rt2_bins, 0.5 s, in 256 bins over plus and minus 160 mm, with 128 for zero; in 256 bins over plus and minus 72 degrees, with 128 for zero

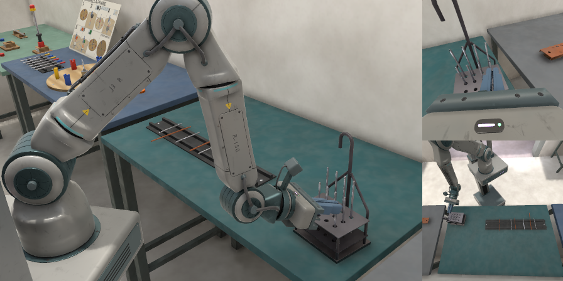R 275 -527 925, 57 -74 -37, -79 -61 0, 3. Base. Camera -561 -548 1522, 84 28 -46, 28 -96 -7

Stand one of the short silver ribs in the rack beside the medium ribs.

0 129 128 112 128 128 128 213 128 128 128
